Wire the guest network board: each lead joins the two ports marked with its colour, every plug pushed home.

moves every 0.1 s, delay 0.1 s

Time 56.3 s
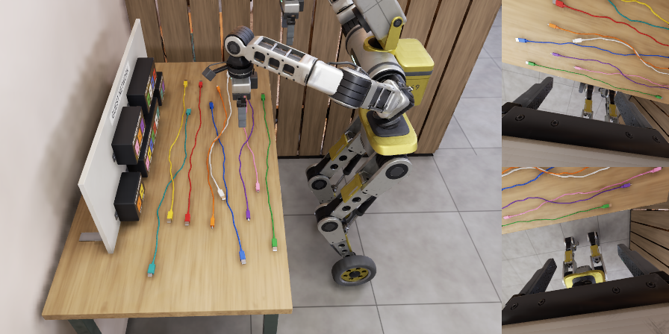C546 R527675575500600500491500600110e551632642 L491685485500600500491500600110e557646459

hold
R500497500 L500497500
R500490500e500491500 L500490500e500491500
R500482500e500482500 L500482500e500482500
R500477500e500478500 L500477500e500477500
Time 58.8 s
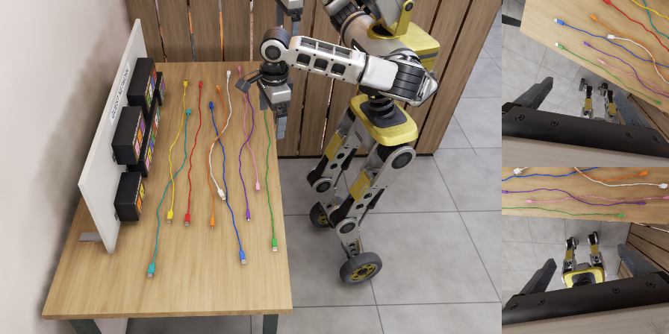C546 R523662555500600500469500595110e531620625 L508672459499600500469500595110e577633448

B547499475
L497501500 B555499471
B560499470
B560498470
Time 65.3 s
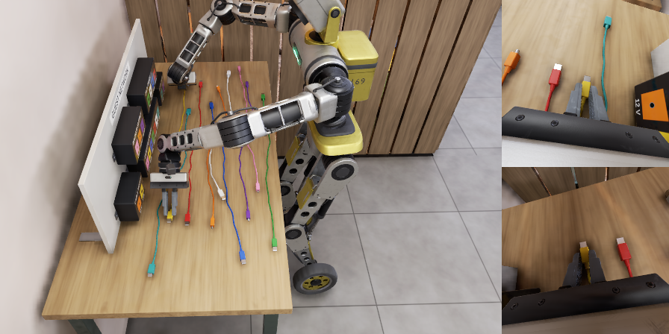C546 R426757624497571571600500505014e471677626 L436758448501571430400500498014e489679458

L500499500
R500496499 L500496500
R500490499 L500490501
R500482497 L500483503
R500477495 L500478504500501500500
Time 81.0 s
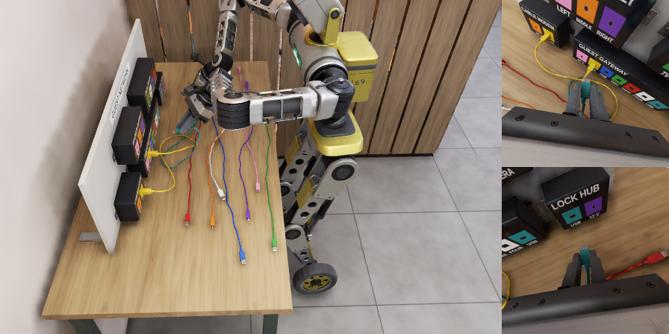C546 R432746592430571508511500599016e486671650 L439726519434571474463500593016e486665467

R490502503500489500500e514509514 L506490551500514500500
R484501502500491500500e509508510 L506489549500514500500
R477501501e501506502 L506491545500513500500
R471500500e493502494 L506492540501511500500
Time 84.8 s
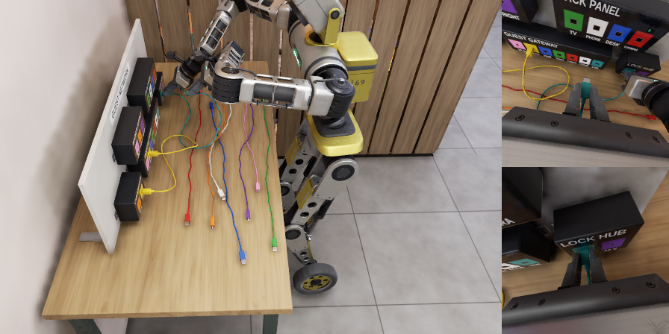C546 R411747593429571496495500600028e485675648 L443720554429571497495500600016e483664486

L499524504500501500500
R501499501 L498528505
R504497501 L495531506
R508494501 L492532508
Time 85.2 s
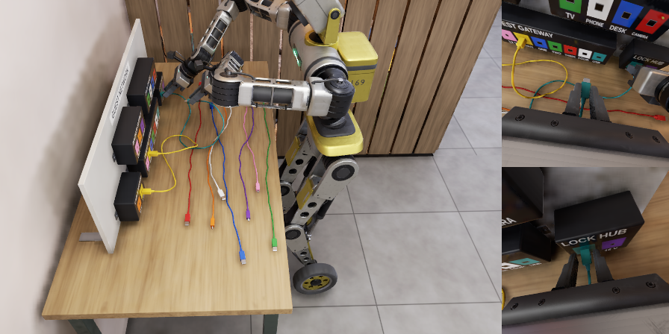C546 R412746593429571496495500600028e485675649 L442734557429571497496500600016e482670489

R514489501 L487531510
R518483503 L482529512
R514478513499504500500 L475524514
R507476524499507499500 L469518514
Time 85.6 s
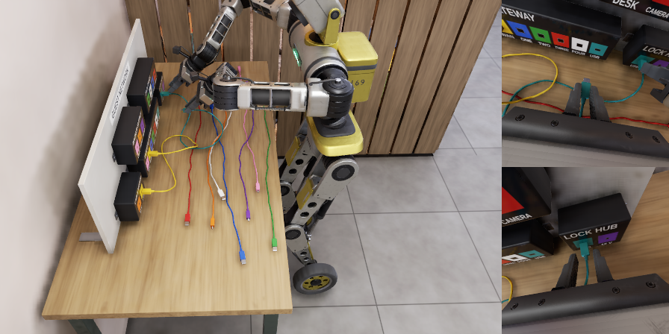C546 R418739595429570498497501600028e490672654 L434744561429571497496500600016e482679497

R503480527500510499500 L466510509500500500500
R502485524500512499500e509492507 L468503503
R501491518500511500500 L474499499
R501494514500510500500 L482499499
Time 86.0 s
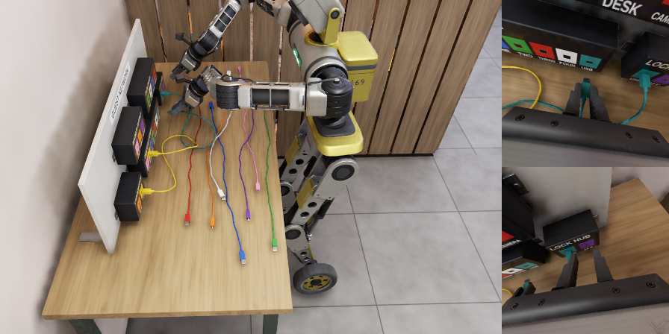C546 R419732606430571508513501599028e495669658 L421747563429571497496500600016e483682502

R501497508500506500500 L491500500
hold
L500499500
hold
hold
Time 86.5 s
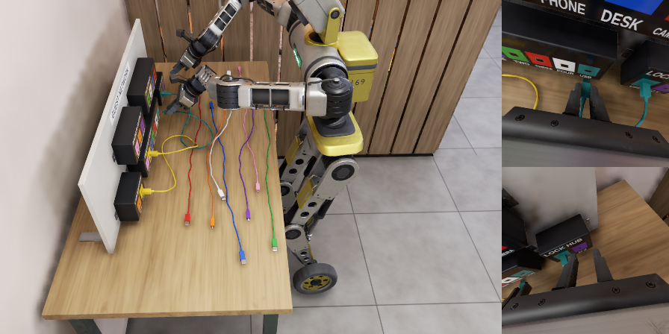C546 R419732608431571512518501598028e495669658 L418747563429571497496500600016e484682503

R501501502500502500500 L496500499500499500500
R502501504500504500500 L492501499500499501500
R504501506500506500500 L492501500
R506501509500508500500 L493500500
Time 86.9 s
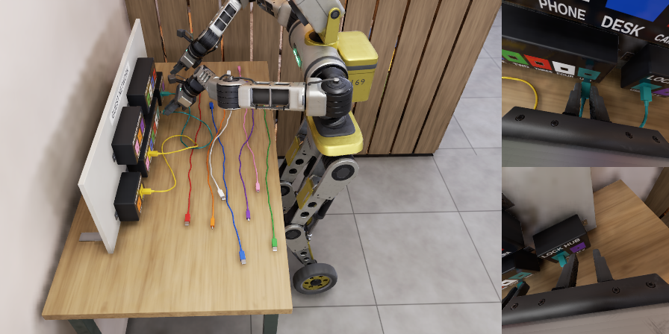C546 R420732609431571516524501597028e495669658 L416747563429570497495500600016e484683504

R507502511500511500500 L493500500
R507503512500512500500 L493500500
R508503513500513500500 L492499500
R509503515501515500500 L491499498500500501500
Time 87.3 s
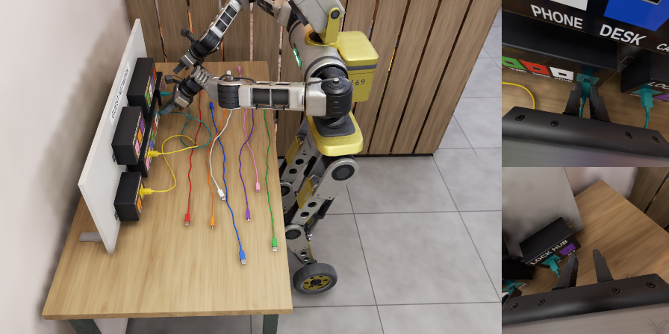C546 R423733615435571527540501592028e495670657 L414747563429571497495500600016e484684505

R509504517501516500500 L489499497500500502500
R509504518500517500500 L486499496
R509505519500518500500 L486499496
R509506519500519499500 L486499496500499503500
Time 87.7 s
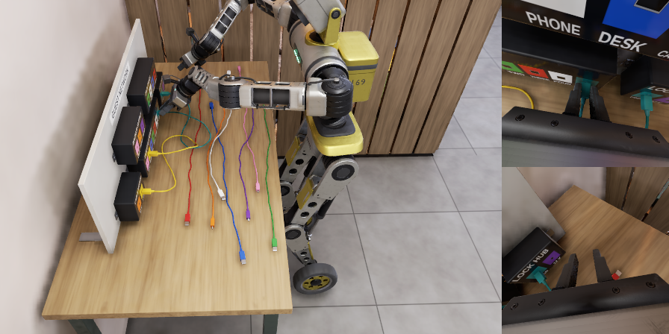C546 R428735623446571545565501576028e493671656 L412747563430571497496500600016e484684506

R508507520500519499500 L485499496
R508507519500519499500e496499497
R508507518500519500500 L490499497
R507507517500519500500 L495499498500500502500
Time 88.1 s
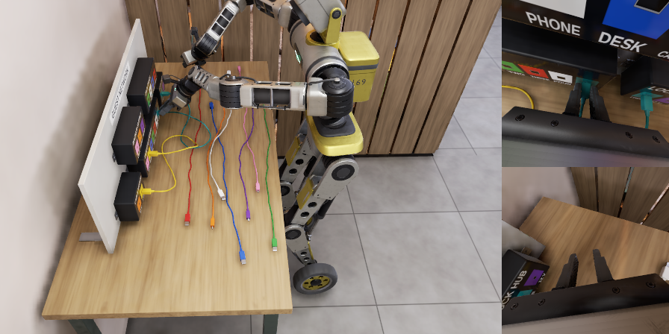C546 R432737630459571557582501557028e491672655 L412747563429571497495500600016e484684506

R507509515500519499500 L497499499500500501500
R507507512500518499500 L499499499
R507507509499516499500
R506506507499515500500
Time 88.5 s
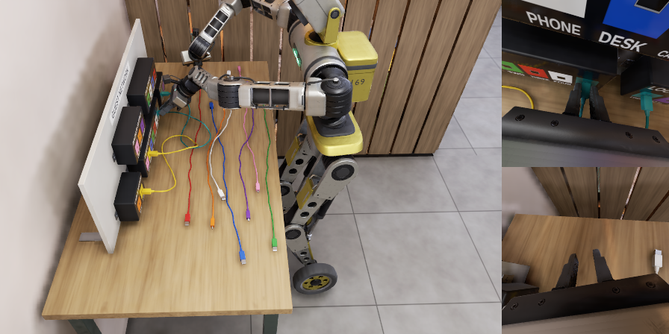C546 R435740637478572566595500531028e489673653 L412747563429570497496500600016e484684505

R505506504500512500500
R503505501500509499500
R502503501500505500500
R500501500500502500500
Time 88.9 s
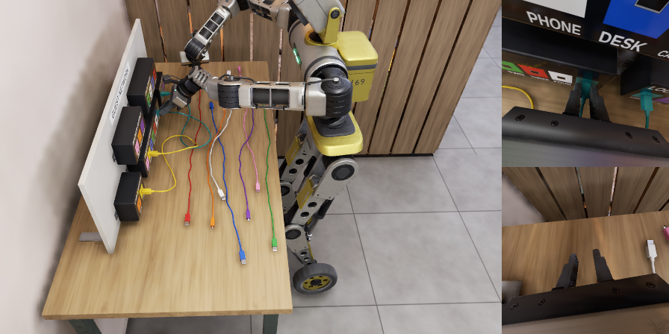C546 R436742637486572568598500520028e487675651 L412747563429570497496500600016e484684505

R500500500
hold
L499499499500499500512
hold
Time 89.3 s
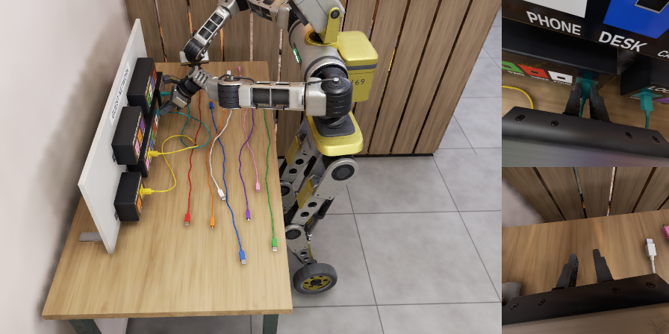C546 R436742637487572568598500519028e487675651 L412747563429571497496500600016e484684505

hold
R500500501500501500500 L501501501
L502500501
R501501499500501500500 L505498501
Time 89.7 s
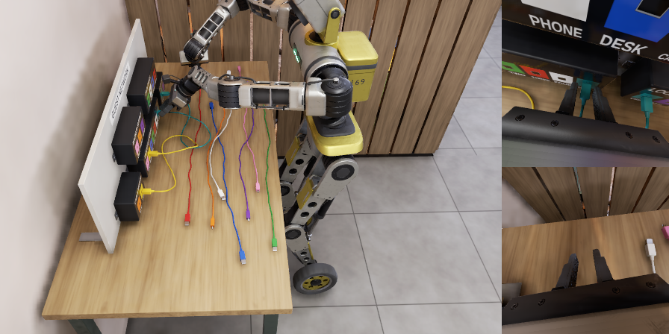C546 R436742638487572568598500518028e487675651 L412747563429570497495500600028e484684505

R501501498500501500500 L508494500
R501501497500501500500 L514488500
R501500496500501500500 L520484499
R502500495500501500500 L520483494499497500500
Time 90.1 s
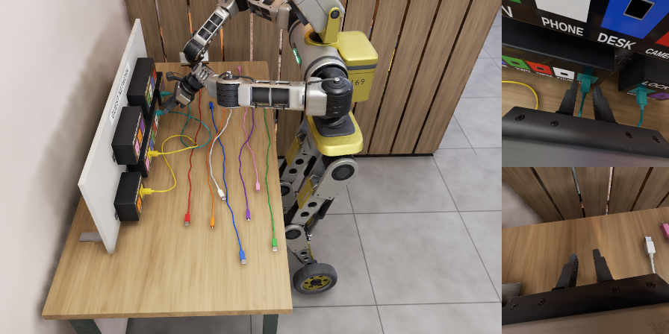C546 R437742636488572568599500517028e486675650 L418742563429570497495499600028e483680502

R502501494500502500500 L517484486499493500500
R502501493 L514487477500490500500e497493485
R502501492501501500500 L512491470500488500500
R502501491 L510494463500486500500
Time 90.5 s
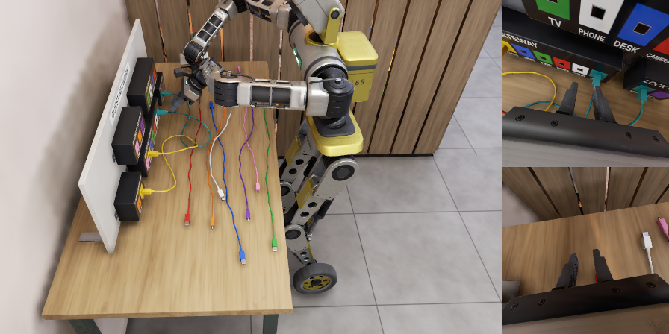C546 R438743633490572569599500515028e484676648 L425736552430570485479500598028e482676495

R503501492500501500500 L509496459500484500500
R503501492500502500500 L508499456500482499500
R502501492 L508501454500482499500
R502501493500501500500 L508502452500481500500
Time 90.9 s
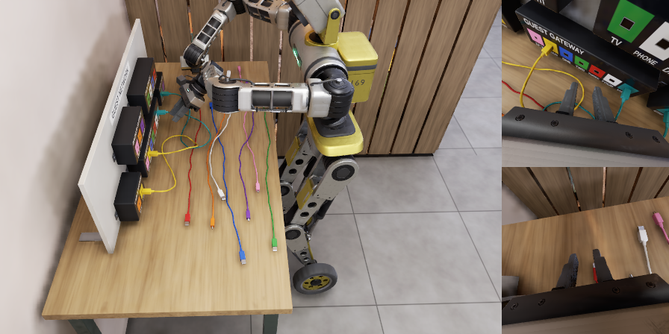C546 R439743630491571569599500513028e483677646 L429736535436571470458500591028e482674485

R503501493500501500500e496499495 L509503451500481500500
R503501493e496498495 L510504451500481499500
R502501493500501500500 L510504450499481499500
R502501494 L510503450499480500500e505505474
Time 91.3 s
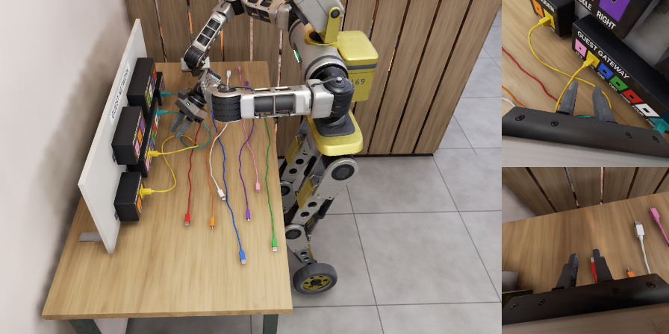C546 R440744626492571569599500511028e481676644 L434737511449571451431500572028e483674475

R502500494500501500500 L511501450500480500500
R502500494500501500500 L512501451500481500500
R502501494500502500500 L512501451500481500500
R502502495 L513501451500481500500
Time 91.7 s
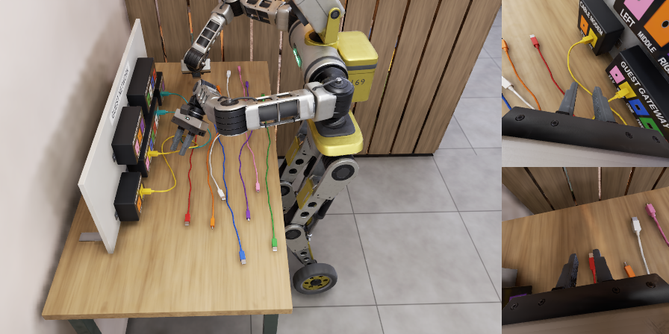C546 R441744624494571570600500509028e480677642 L439738489465571439413499549028e487675463

R501501495501501500500 L513501452500481500500
R501501494501501500500 L514502453499481500500e510497477
R502501495500501500500e498500497 L513503454499481499500e510493481
R502502496500501500500e497498496 L512504457500482500500e510496481
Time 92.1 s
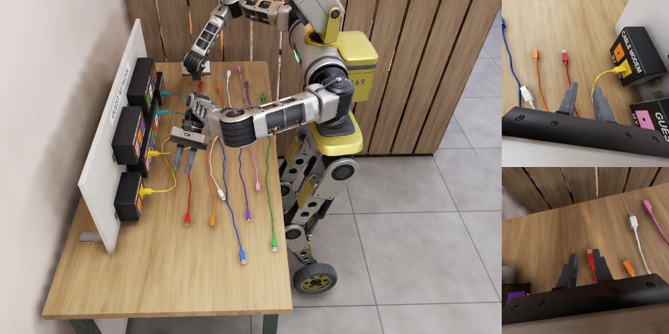C546 R442744622494571570600500508028e479677640 L445739471481570432404500526028e491674453

R502502495500501500500e496497495 L511507461500484500500e510501481
R501502495500501500500e496497494 L510510465500485500500
R501501496500501500500e496496494 L508511471500487500500
R501502498500501500500 L506512478500489500500
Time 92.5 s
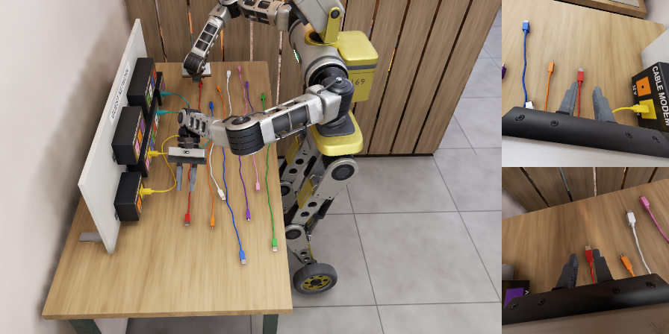C546 R442745620496571571600500506028e477676638 L450743455498571429400500502028e496675446

R500501498 L504512485500492500500
R500501499 L502507493500496500500
L500502498
hold
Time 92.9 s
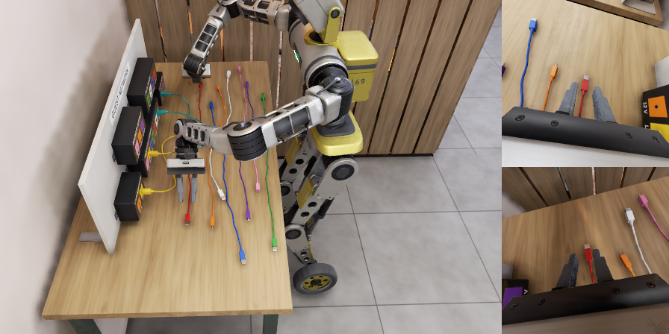C546 R442746620496571570600500506028e477676638 L450746452502571429400500496028e496677445

hold
R501507502 L499507496500500500494
R501515505 L498514492
R501521508500501500500 L498520488500501500500
R501522508 L499522488
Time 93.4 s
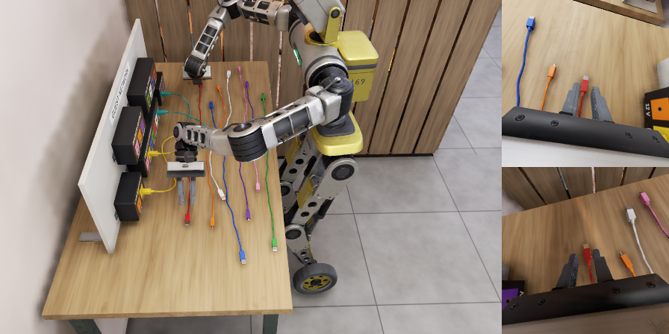C546 R443750621496571571600500506028e477679638 L450750450502571429400500496022e497679445

R500520507 L500520490
R500515505 L500516494
R500508503 L499509497
hold
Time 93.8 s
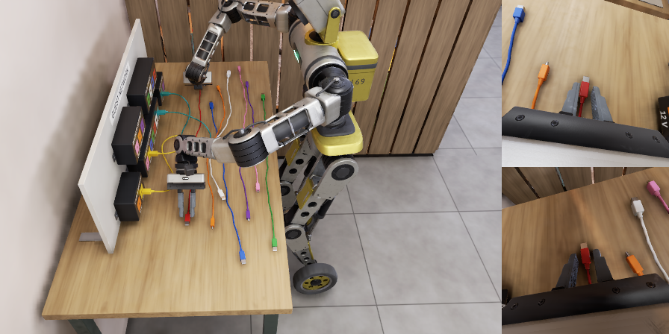C546 R443758624496571571600500505028e477682638 L450758446502571429400500497022e497683445

L500499500
R500500500500500500472 L500499501500500500478
hold
L500500500
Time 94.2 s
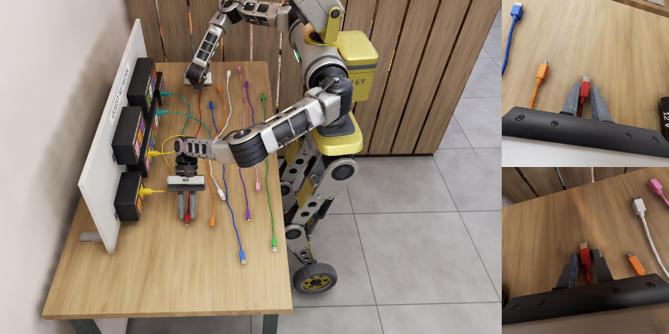C546 R443758624496571571600500505014e477682638 L450758446502571429400500497014e497683445

hold
R500499499
R500496499 L500496500
R500490499 L500490501
R500483498 L500482503
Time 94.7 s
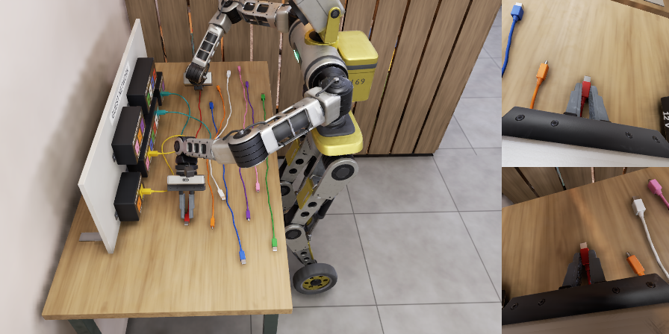C546 R443756624496571571600500505014e477681638 L450756446502571429400500497014e497682445

R500477496 L500477505500501500500
R499476495500497500500 L500475506500503500500
R498478495500495500500 L501476507500505500500
R497481494500492500500 L500479511500507500500
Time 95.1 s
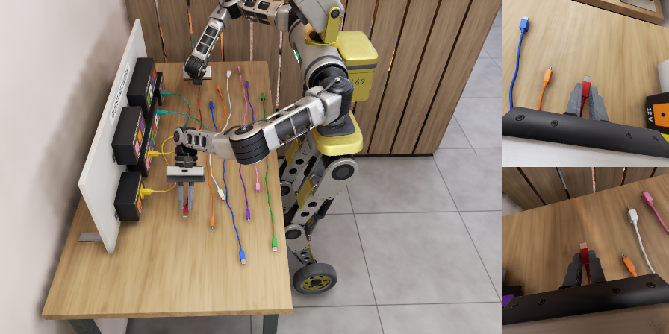C546 R442746622493571570600500509014e478676640 L450745449499571429400499502014e498676442

R496483492501490500500 L499482515500509499500
R496485490501488500500 L498486521500512499500
R495487488500487500500 L497489525500513500500
R494489487500485500500 L497491529500515500500
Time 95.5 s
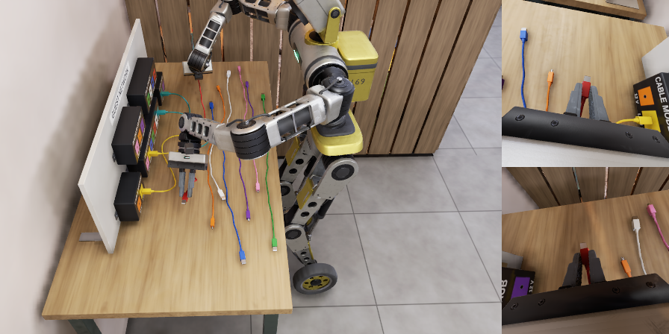C546 R441740618483570569597500524014e479672640 L449740456489571430401500516014e498672443

R494490486500484500500 L496493533500516500500
R495490485500483500500 L496496536500517500500
R495490484500483500500 L495497538500517500500
R494490483500482500500 L495498541500518500500
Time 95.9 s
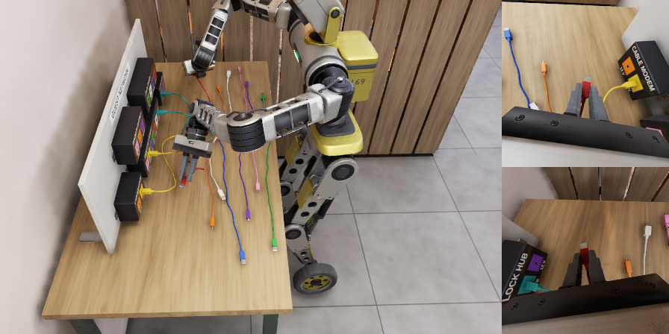C546 R438735611465570562587500550014e479669640 L447737472470571436409500542014e494670448

R494490483500481500500 L495498542500519500500
R495491483499481500500 L495499543501519500500
R496490482499481500500 L494499543501519501500
R496489482500481500500e504489503 L495500544500519500500
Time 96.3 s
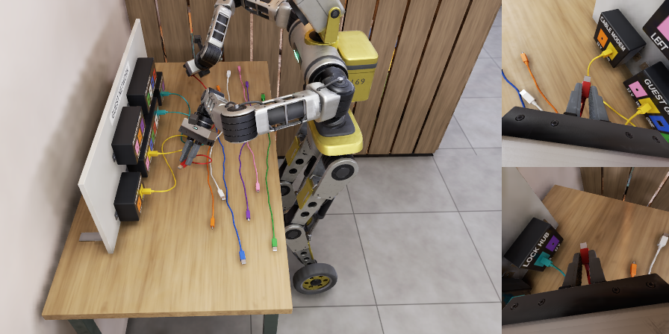C546 R436731604451571550572500570014e480666642 L445736489455571446423500563014e490670456

R497488481500481500500 L495500544500519500500
R497488481500481500500 L495500544500519500500
R498488481500481500500 L495500544500519500500
R499488482500482500500 L495501543500519500500
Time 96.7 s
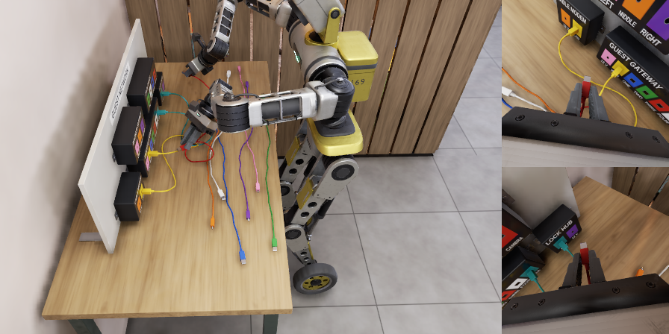C546 R435725595437571532545500589014e482662644 L442736510440571462447500585014e486669465

R498487482500482500500 L495502541501518500500
R499488482500483500500 L495505539501517500500
R499488483500484500500 L495507538500517500500
R498489484500485500500 L494509534500516500500
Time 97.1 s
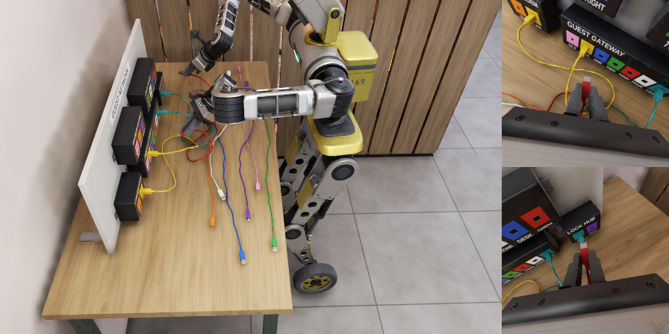C546 R435721588431571517524500597014e485660647 L440738526433571477468500595014e484670473

R498490485500486500500 L493511530500514501500
R496492486500487500500 L492513525500512501500
R494494487500489500500 L490515520500511500500
R489495489499491500500 L486515513501509499500
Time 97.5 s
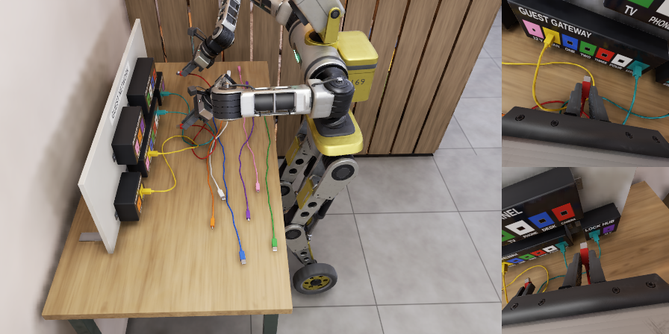C546 R433716581429571502502500600014e487659648 L436743539429570492489500599014e483673479

R484496491499493500500 L482513509501506500500
R476498495 L475508504500503500500
R472500498e493496491 L470502500
R475500499 L475500499
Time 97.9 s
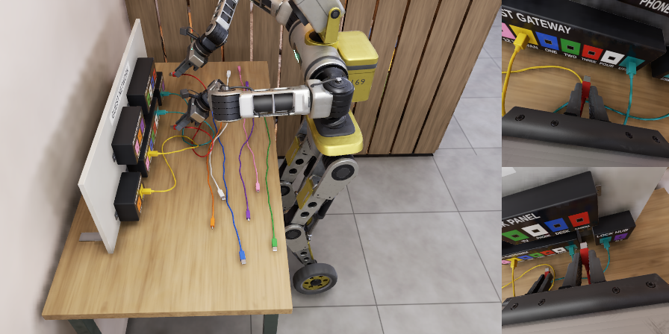C546 R424715578429571497496500600014e485658646 L425747541429571496495500600014e482676481

R482499500 L483500500
R492500501 L492500500
R498500500
hold
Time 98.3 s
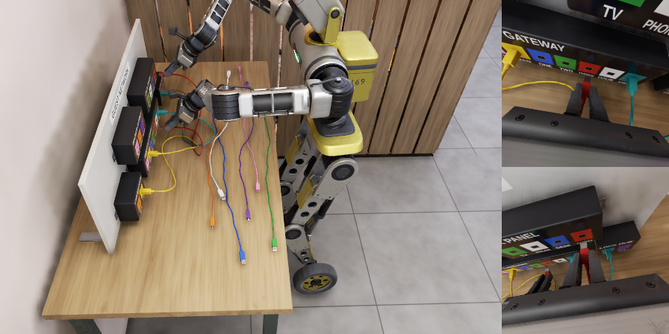C546 R419715578429571497496501600014e484658645 L421747541429571497495500600014e482677482

hold
hold
L495500500
L490500500500501501500
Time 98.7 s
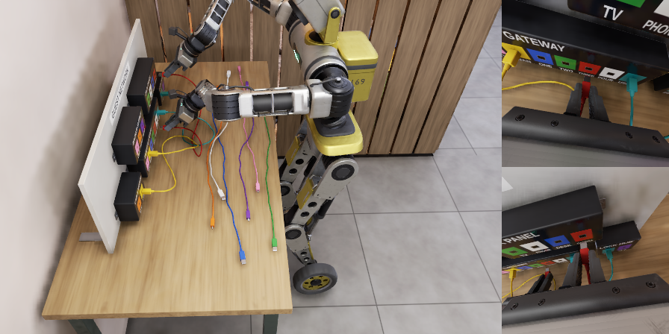C546 R419715578429571497496501600014e484658645 L419747541429571497495500600014e482677482

L491501500
L493501500
L494500500
R499500500 L493499500
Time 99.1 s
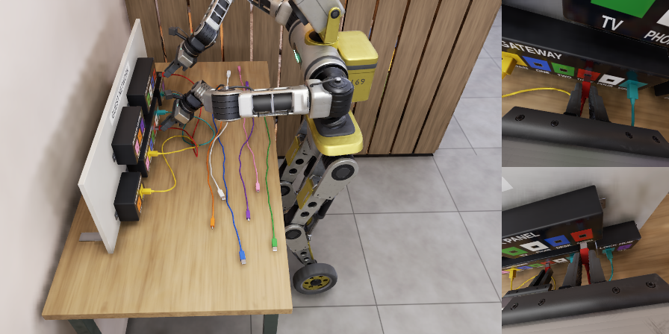C546 R419715578429571497496500600014e484658645 L416747540429570497496500600014e482677483

R495500501501500500500 L491499499
R492500501 L489500498500500501500
R491501500 L487500498500500502500
R492501500 L485499497
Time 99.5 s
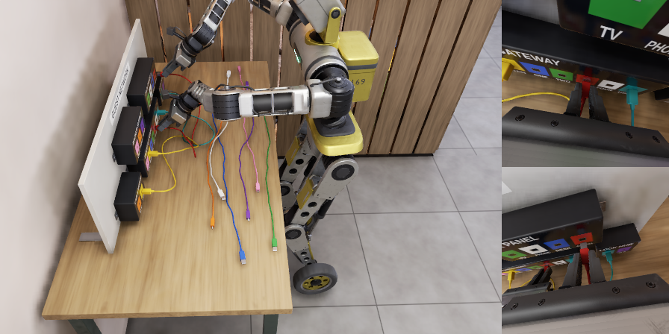C546 R416715578429570497496499600014e483658643 L413747540429570498496500600014e482678484

R492501500 L484499497500499502500
R492501500 L484499496500499503500
R489502500 L483499496
R487502500
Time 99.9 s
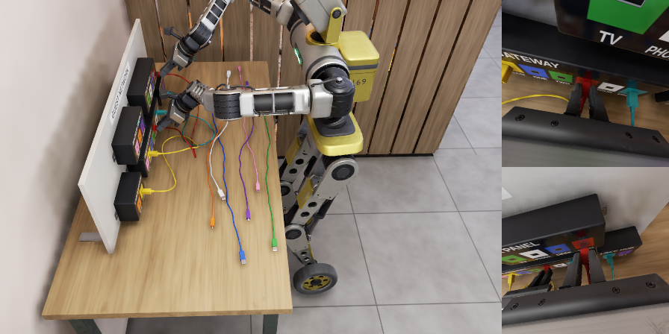C546 R414715578429571497496500600014e482658642 L413747540429571497496500600014e482678484

R486501500500500501500 L488500497500500503500
R484501501500499502500 L494500499500500502500
R483501501 L496500499500500501500
R483500501500500503500 L498500500
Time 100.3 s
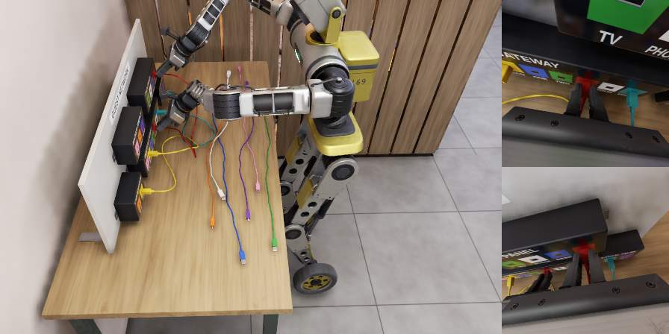C546 R412715578429571497495500600014e482658642 L413747540429571497496500600014e482678484

R482500501
hold
R488500501500500502500
R493500501500500501500
R496501501
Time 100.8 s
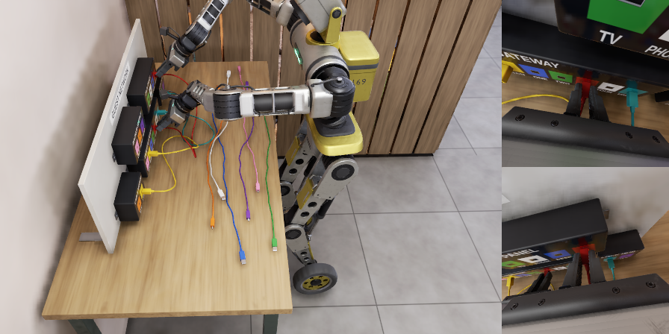C546 R412715578430571497495499600014e482658642 L413747540429570497496500600014e482678484

R497501500
hold
R497501500500500500500
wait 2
R499501500 L499501500500500500500
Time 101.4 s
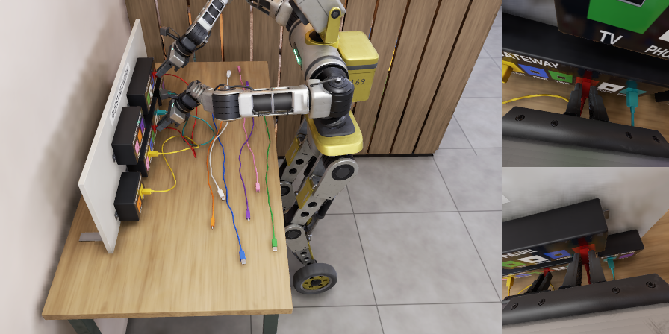C546 R412715578429571497495499600014e482658642 L413747540429571497496500600014e482678484

hold
hold
hold
R500500500 L500500500
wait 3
R500500500500500500512 L500500500500500500512
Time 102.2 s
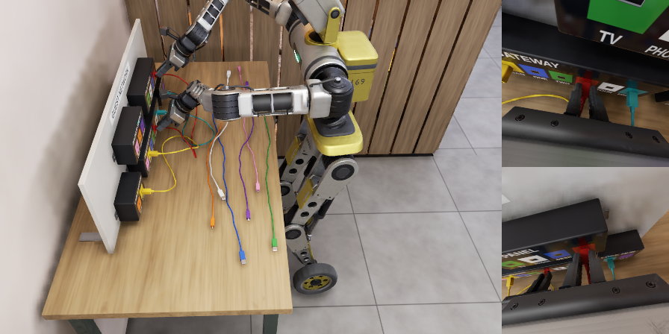C546 R412715578429571497495499600014e482658642 L413747540429571497496500600014e482678484

hold
hold
R499500500
L499500500
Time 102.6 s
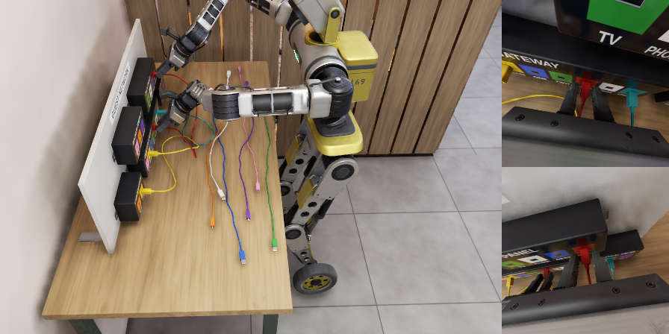C546 R412715578429571497495499600026e482658642 L413747540429571497496500600026e482678484

R501499500 L501498500
R505496500 L505496500
R512490501 L512491500
R519485501 L518485500
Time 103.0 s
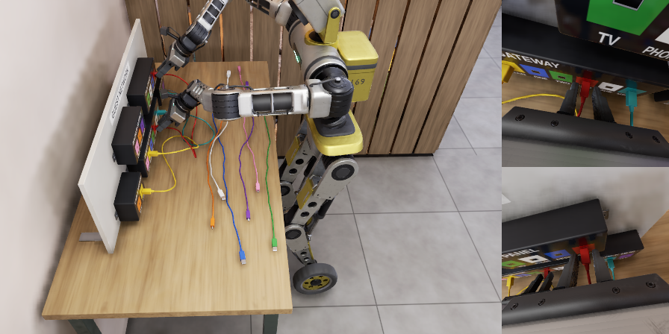C546 R413714578429571497495499600026e483657643 L415746540429571497496500600026e482676483

R521485503500502500500 L524478500500498500500
R520487507500504500500 L527471500500496500500
R519491511500506500500 L530467500500494500500
R518495515500507500500 L531464499500492500500
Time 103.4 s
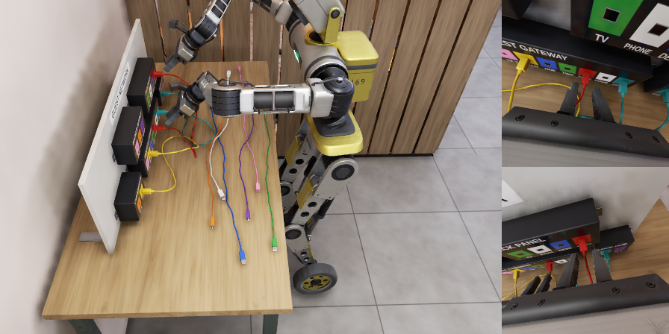C546 R423708581429571501500499600026e487655647 L427733541429570494491499600026e483668479

R517498518500509500500 L531464497500489500500
R516501520500511500500 L530465496500487500500
R515504521500512499500 L529471491500486499500
R515506521500513499500 L526477484499485499500
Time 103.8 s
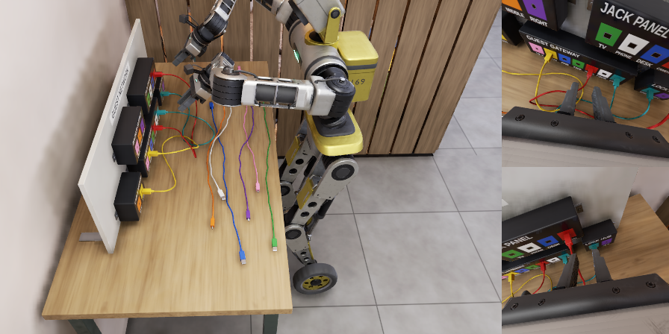C546 R430708589430571511515500599026e490656651 L440719539431570482474499597026e484659480

R516509520500515500500 L523485476499483500500
R517511519500515500500 L520493469500482500500
R517512518500515500500e499500499 L517501461500482499500
R517513517500516500500 L515506456500481499500e505492484
